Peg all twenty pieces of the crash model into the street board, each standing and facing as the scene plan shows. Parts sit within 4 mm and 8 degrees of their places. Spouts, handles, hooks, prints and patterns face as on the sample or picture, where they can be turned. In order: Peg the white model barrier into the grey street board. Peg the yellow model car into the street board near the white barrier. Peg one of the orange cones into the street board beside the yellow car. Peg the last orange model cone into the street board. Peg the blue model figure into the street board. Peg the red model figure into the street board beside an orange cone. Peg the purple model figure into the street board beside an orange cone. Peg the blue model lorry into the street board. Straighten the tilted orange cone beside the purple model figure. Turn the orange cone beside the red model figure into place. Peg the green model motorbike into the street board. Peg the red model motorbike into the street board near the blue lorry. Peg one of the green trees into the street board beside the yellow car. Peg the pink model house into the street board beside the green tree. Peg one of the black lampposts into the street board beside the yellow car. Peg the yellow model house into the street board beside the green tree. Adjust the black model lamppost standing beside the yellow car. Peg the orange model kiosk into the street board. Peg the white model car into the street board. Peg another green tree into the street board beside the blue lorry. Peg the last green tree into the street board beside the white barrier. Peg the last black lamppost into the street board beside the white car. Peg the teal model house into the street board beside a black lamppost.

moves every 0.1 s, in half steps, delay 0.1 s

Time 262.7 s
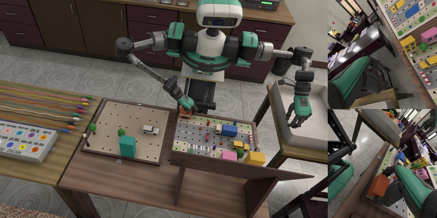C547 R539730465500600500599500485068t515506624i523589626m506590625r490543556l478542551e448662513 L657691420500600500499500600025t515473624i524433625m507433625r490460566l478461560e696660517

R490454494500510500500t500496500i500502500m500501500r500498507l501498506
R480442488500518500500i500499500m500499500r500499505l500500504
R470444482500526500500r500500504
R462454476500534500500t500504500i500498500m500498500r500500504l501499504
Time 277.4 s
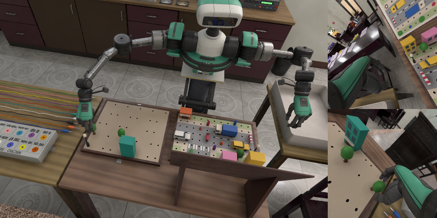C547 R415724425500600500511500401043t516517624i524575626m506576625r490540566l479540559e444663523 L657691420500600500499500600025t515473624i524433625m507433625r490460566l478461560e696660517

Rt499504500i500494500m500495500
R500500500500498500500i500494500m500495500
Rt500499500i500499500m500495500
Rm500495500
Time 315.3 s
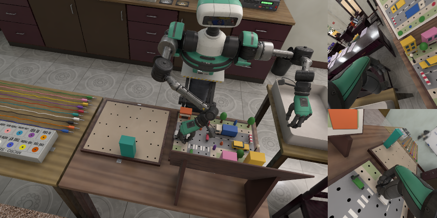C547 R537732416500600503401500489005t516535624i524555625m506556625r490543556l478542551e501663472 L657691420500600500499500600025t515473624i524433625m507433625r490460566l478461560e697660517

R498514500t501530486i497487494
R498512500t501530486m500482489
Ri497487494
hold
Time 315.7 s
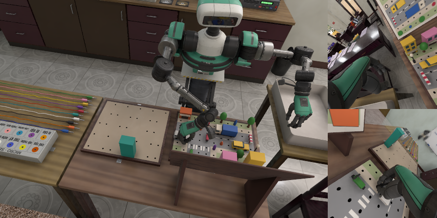C547 R537734416500600504401500489003t517537624i525553625m505555625r490543556l478542551e502663472 L657691420500600500499500600025t515473624i524433625m507433625r490460566l478461560e697660517

hold
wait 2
R498506500
R500508500t499529487
R500510502
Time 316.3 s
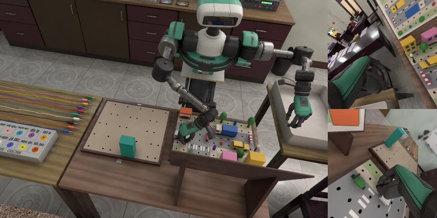C547 R537734416500600504401500489003t517537624i524554625m505555625r490543556l478542551e502664472 L657690420500600500499500600025t515473624i524433625m507433625r490460566l478461560e697660517

hold
R498512500
hold
hold
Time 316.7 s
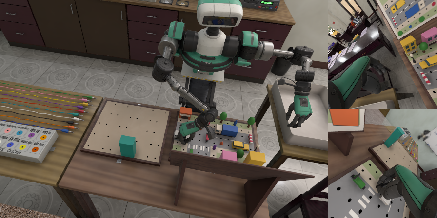C547 R537734416500600504401500489003t517537624i524554625m505555625r490543556l478542551e502664472 L657690420500600500499500600025t515473624i524433625m507433625r490460566l478461560e697660517

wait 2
R500506502t498515495i499494498m500490495
R500504502t500501500i500499500m500499500
R500502500t500499500i500501500m500501500
Rt500499500i499502500m500502500
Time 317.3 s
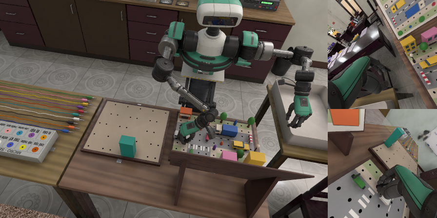C547 R537734416500600504401500489004t516536624i524555625m505556625r490543556l478542551e502664472 L657691420500600500499500600025t515473624i524433625m507433625r490460566l478461560e697660517

Rt500499500i500503500m500502500
R498498502t500498500i500503500m500503500
R498486502t499492500i500509500m500509500r500498503l500499501
R500470500t498491499i500510500m501509500r500497504l501498505
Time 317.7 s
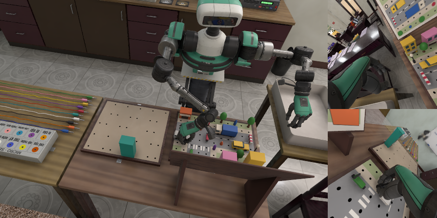C547 R537734416500600504401500489010t517533625i524558625m505558625r490543556l478542551e502664472 L657691420500600500499500600025t515473624i524433625m507433625r490460566l478461560e697660517

R500446500t498493499i500507500r500498506l500499504
R500426500t499498500m501502500l500499503
R500406500t500501500r500500502l500500502e492452502
R498396498500498500500r500500502e494434506
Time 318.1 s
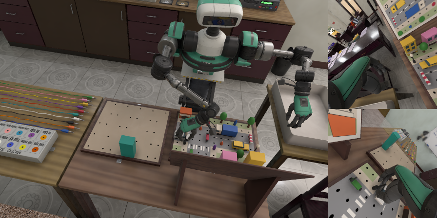C547 R537725416500600504401500489027t515525624i524567625m506567625r490540562l478540555e500659472 L657690420500600500499500600025t515473624i524433625m507433625r490460566l478461560e697660517

R480398496500490500500t500501500r500500502l500500502e482426512
R460412492500480500500t500497500i500503500m500503500r500500502e466434518
R442442485500470500500t500491500i500509500m500509500r500500502l500500502e450444525
R432470481500464500500t500486500i500514500m500514500r500500502e440456531
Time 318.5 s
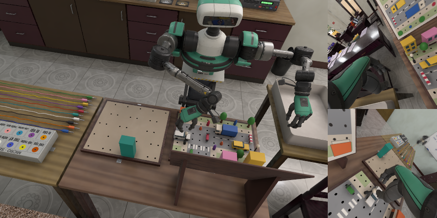C547 R533705415499600504402500483026t515526624i524567625m506567625r490540564l478540557e496646475 L657691420500600500499500600025t515473624i524433625m507433625r490460566l478461560e697660517

R426488481500462500500t500488500i500512500m500512500l501500501
R426492481500462500500
R426494481498462500500m500503500l501499501
R426494481498462500500
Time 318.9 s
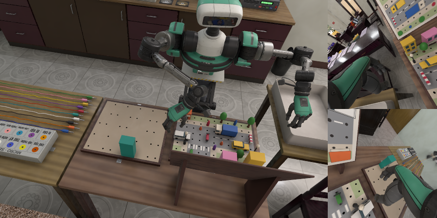C547 R519701411499600504409501458053t515513624i524581625m507581625r490540566l479540559e483640481 L657691420500600500499500600025t515473624i524433625m507433625r490460566l478461560e696660517

R426494483498462500500
R426494481498462500500
R426494481498462500500
R426494481498462500500
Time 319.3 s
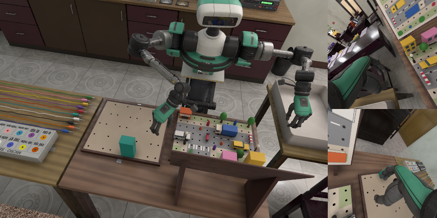C547 R504700407498600503424500435055t515512624i524582625m507582625r490540566l479539560e470641489 L657691420500600500499500600025t515473624i524433625m507433625r490460566l478461560e697660517

R426494483498462498500
R426494481498462498500
R426496481498462500500
R426500481498462500500
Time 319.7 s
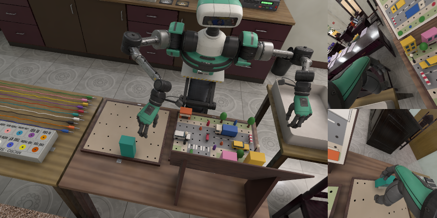C547 R489699403499600502444501417055t515512624i524582625m507582625r490540566l479539560e460644498 L657691420500600500499500600025t515473624i524433625m507433625r490460566l478461560e697660517

R426506483498462500500e474516530
R426508483498462500500e480514524
R434514483498466500500e486514518
R446522485500472500500
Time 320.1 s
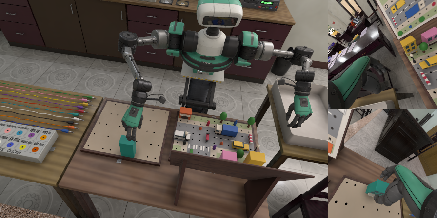C547 R474699399499600501469500405055t515512624i524582625m507582625r490540566l479539560e455647504 L657690420500600500499500600025t515473624i524433625m507433625r490460566l478461560e697660517

R464528490500480500500
R478530496500488500500
R490524500
R496516500
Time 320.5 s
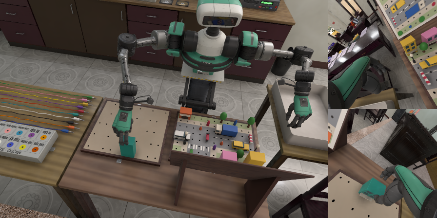C547 R465705397500600501484501401055t515512624i524582625m507582625r490540566l479539560e454651505 L657691420500600500499500600025t515473624i524433625m507433625r490460566l478461560e697660517

R500506500
hold
hold
hold
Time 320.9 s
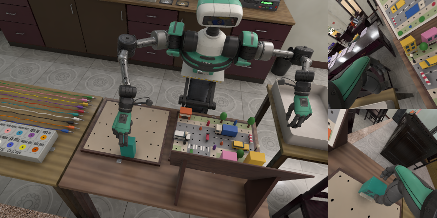C547 R465707397499600501484501401055t515512624i524582625m507582625r490540566l479539560e453652505 L657691420500600500499500600025t515473624i524433625m507433625r490460566l478461560e697660517

hold
R500506502
R500512502
R500524500
R500530500t500504500i500497500m500497500
R500530500t500506500i500495500m500495500
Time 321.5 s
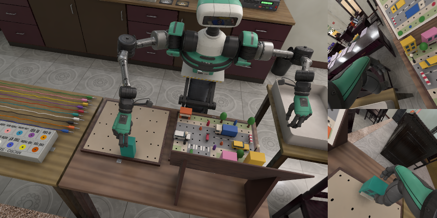C547 R465709397499600501484501401055t515512624i524582625m507582625r490540566l479539560e453653505 L657691420500600500499500600025t515473624i524433625m507433625r490460566l478461560e697660517

R500522500498500500500i500495500
R500514500t500505500i500495500m500495500
Rt500504500i500495500m500495500
Ri500495500m500495500
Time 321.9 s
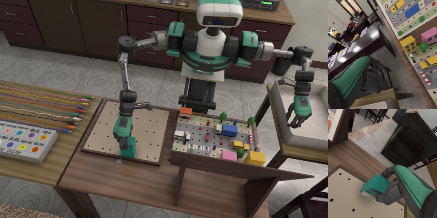C547 R465714397500600500484500401045t515517624i524577625m506577625r490540566l479539560e453655505 L657691420500600500499500600025t515473624i524433625m507433625r490460566l478461560e697660517

Rt500499500i499500500m500495500
Rt500507499i499498500m500498499l500500499
R500498502t501516497i499494499m500495498r500500497l500500498
R500494502t502523495i499490498m499492497l501500497
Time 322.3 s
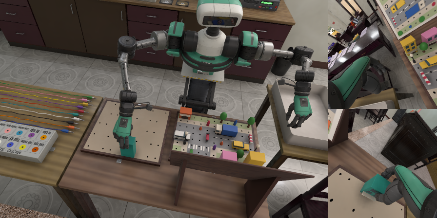C547 R465714397500600500484500401041t515518624i523574625m507573626r490540566l479539560e453655505 L657691420500600500499500600025t515473624i524433625m507433625r490460566l478461560e697660517

R500486500t501520495m499490497r500500497
R500474500t501521495i499488498m499488497r500500497l501501497
R502466500r500500497
R512458502500508500500m500489497l500500498
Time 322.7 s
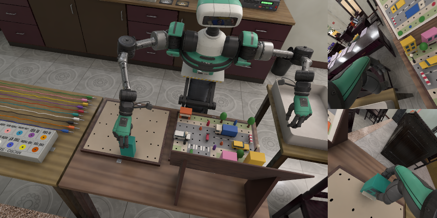C547 R465712397499600500484500401038t515521624i523574625m506574625r490540562l479539556e453654505 L656691420500600500499500600025t515473624i524433625m507433625r490460566l478461560e697660517

R524456502500516500500r500500497l500500498e506474496
R538460502500526500500
R546470505502534500500r500501497l500501498
R552480505502538500500
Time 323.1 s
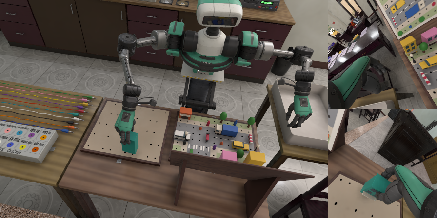C547 R469704398500600500474500403038t515521624i523573626m506573625r490540559l479540554e454650504 L656690420500600500499500600025t515473624i524433625m507433625r490460566l478461560e697659517

R554484505500538500500
R552490505500538500500r499501499l500501499
R550490505500538500500e532480466
R552492505500538500500
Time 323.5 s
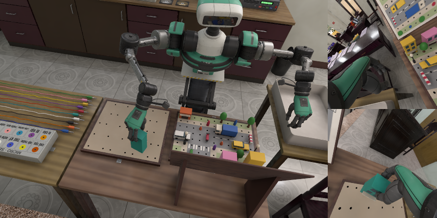C547 R479701398499600500449500414038t515521624i523573626m506573625r490541557l479541552e458647499 L657691420500600500499500600025t515473624i524433625m507433625r490460566l478461560e697659517

R552494507500538500500r500501499l500501499
R552496507500540500500
R552496505500540500500
R552496505500538500500
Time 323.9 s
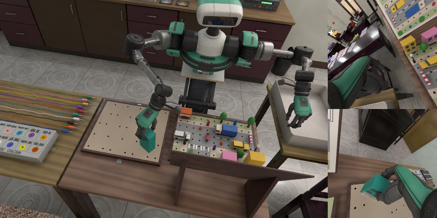C547 R490700400499600500428499431038t515521624i523573626m506573625r490542556l478542551e466644492 L657691420500600500499500600025t515473624i524433625m507433625r490460566l478461560e697660517

R552498505502538500500e554490463
R552500505502538500500
R552498505500538500500
R552498505500538500500
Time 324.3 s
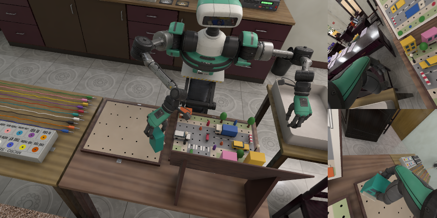C547 R500700400499600500412499453038t515521624i523573626m506573625r490542556l478542551e477643484 L657691420500600500499500600025t515473624i524433625m507433625r490460566l478461560e696660517

R550502507500538500500
R550504507500538500500
R550506505500538500500
R552508505500538500500
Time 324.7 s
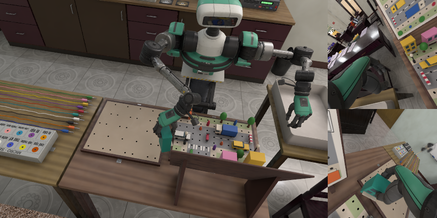C547 R509700401499600500403499476038t515521624i523573626m506573625r490542556l478542551e488644478 L657691420500600500499500600025t515473624i524433625m507433625r490460566l478461560e696660517

R550512505500538500500
R546516507500534500500
R538520504500528500500
R526524502500520500500
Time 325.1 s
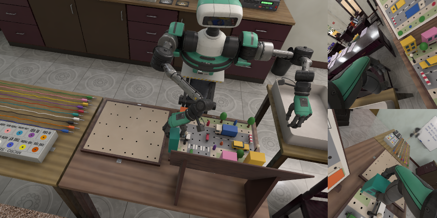C547 R520702402499600500400499503038t515521624i523573626m506573625r490542556l478542551e502649473 L657691420500600500499500600025t515473624i524433625m507433625r490460566l478461560e696660517

R516528502500512500500
R508524502e514510496
R502514502500502500500e506502500
R500504500
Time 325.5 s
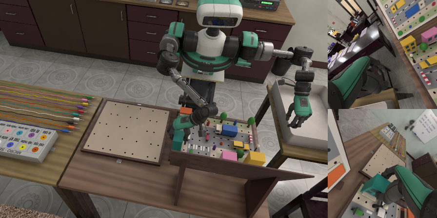C547 R525709403499600500401499515038t515521624i523573626m506573625r490542556l478542551e508653472 L657691420500600500499500600025t515473624i524433625m507433625r490460566l478461560e696660517

hold
hold
hold
hold
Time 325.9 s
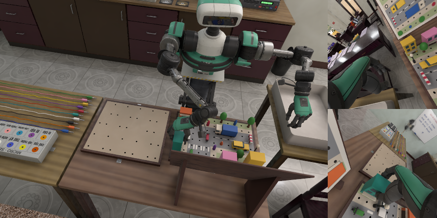C547 R525709403499600500401499516038t515521624i523573626m506573625r490542556l478542551e509653472 L657691420500600500499500600025t515473624i524433625m507433625r490460566l478461560e697659517

R498500502
R496502502
R498504502
R500506500
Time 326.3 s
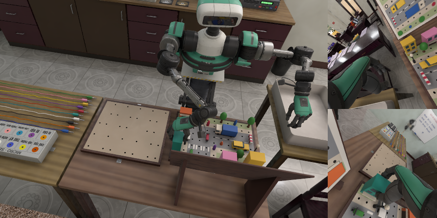C547 R525710403499600500401499516038t515521624i523573626m506573625r490542556l478542551e508653472 L657691420500600500499500600025t515473624i524433625m507433625r490460566l478461560e697659517

R500508500
R500510500
hold
hold
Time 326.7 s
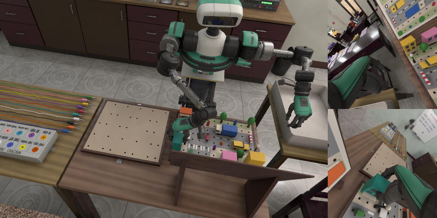C547 R525712403499600500401499516038t515521624i523573626m506573625r490542556l478542551e508654472 L657691420500600500499500600025t515473624i524433625m507433625r490460566l478461560e697659517

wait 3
R500506502t503525494i499486497m500487496r500501500
R500512502t503526493
R500518500
R498518500m499487496
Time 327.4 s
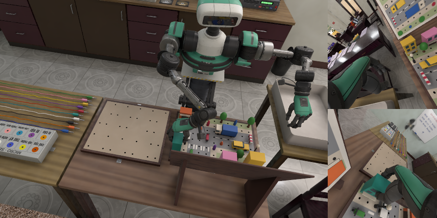C547 R525713403499600500401499516037t515521624i524573625m507573625r490543556l478542551e508654472 L657691420500600500499500600025t515473624i524433625m507433625r490460566l478461560e697659517

R498514500
hold
hold
hold
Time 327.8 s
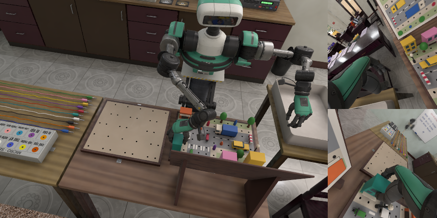C547 R525714403499600500401499516037t515520624i524573625m506573625r490543556l478542551e508655471 L657691420500600500499500600025t515473624i524433625m507433625r490460566l478461560e697659517

hold
R500506500t501514497i499493498m500494498
R500502500t500501500i500499500m500499500
Rt500499500i500501500m500501500
Rt500499500i500502500m500502500
Rt500499500i500502500m500502500
R500496500t500498500i500503500m500503500
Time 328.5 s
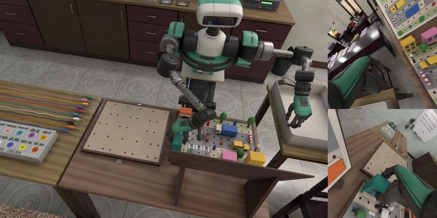C547 R525715403499600500401499516041t515518624i524574625m507574625r490543556l478542551e508655471 L656691420500600500499500600025t515473624i524433625m507433625r490460566l478461560e696660517

R500484500t500494500i500505500m500505500r500499502l501498502
R502468502500498500500t500495500r500498506l500499502
R508450508500494500500t500497500r500499505l501498505
R514434514500488500500t500499500i500502500m500502500r500499503l500499503e484458506
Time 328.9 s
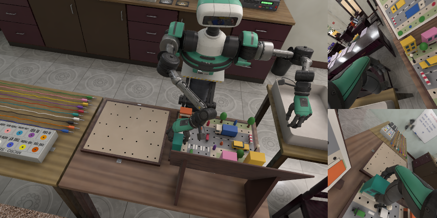C547 R525712403499600500401499515050t515514624i524579625m507579625r490542558l478541552e508654472 L657691420500600500499500600025t515473624i524433625m507433625r490460566l478461560e697660517

R526422524500478500500t500496500i500505500m500505500r500500502l501498504e476444512
R536420532500468500500r500500502e472444514
R544430539500462500500r500500502l501499503e472440520
R544444541500462500500r500500502l500500502e480442520 Le498500500
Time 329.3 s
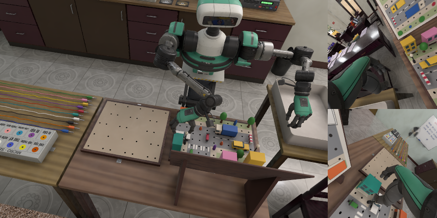C547 R529699406498600500400498504056t515511624i524582625m507583625r490541562l479539556e503644474 L657691420500600500499500600025t515473624i524433625m507433625r490460566l478461560e697660517

R544456541502462500500r500500502e482452520
R544462541502462500500l500500501
R544468541502462498500r500499501
R544472539500462498500r500499501
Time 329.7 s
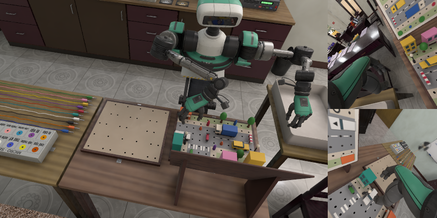C547 R539687415498600500404498474060t515509624i524584625m507585625r490541565l479539559e499634477 L657690420500600500499500600025t515473624i524433625m507433625r490460566l478461560e697659517

R544474539500462500500l500501501
R544476539500462500500
R546478541502462500500
R544478541502462500500e494480512
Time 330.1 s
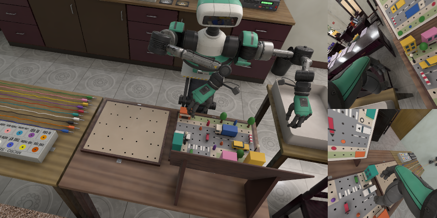C547 R548682423498600499414498449061t515509624i524584625m507585625r490540566l479539560e497630480 L657691420500600500499500600025t515473624i524433625m507433625r490460566l478461560e697659517

R544480541500462500500e498468518
R544484541500462498500e498464520
R544488541500462500500e498472516
R542496538502462500500e498484510
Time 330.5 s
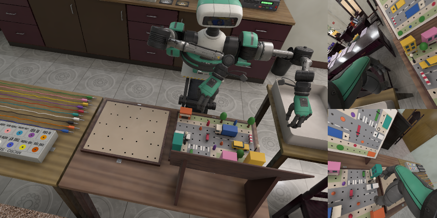C547 R557678431499600499431499427061t515509624i524584625m507585625r490540566l479539560e496625483 L657691420500600500499500600025t515473624i524433625m507433625r490460566l478461560e696660517

R536510532502468500500e496500502
R528520522500476498500
R516524512500488498500
R506522506
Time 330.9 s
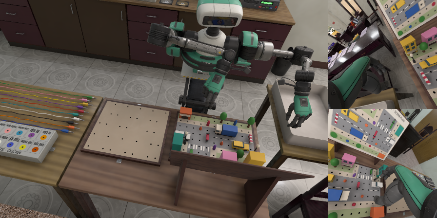C547 R564680438499600500449499414061t515509624i524584625m507585625r490540566l479539560e495623484 L657691420500600500499500600025t515473624i524433625m507433625r490460566l478461560e697660517

R500512502500498500500
R500504500
R500500500500500500500
hold
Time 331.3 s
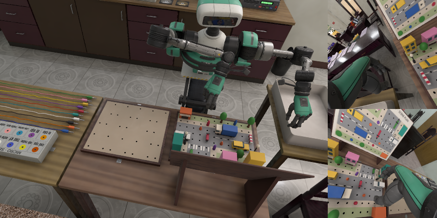C547 R565683439499600500452499412061t515509624i524584625m507585625r490540566l479539560e495625483 L657690420500600500499500600025t515473624i524433625m507433625r490460566l478461560e697660517

hold
hold
hold
hold
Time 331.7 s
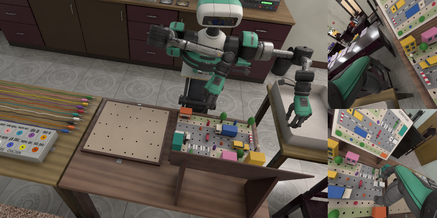C547 R565683439499600500451499413061t515509624i524584625m507585625r490540566l479539560e495625483 L657691420500600500499500600025t515473624i524433625m507433625r490460566l478461560e697660517

hold
hold
hold
hold
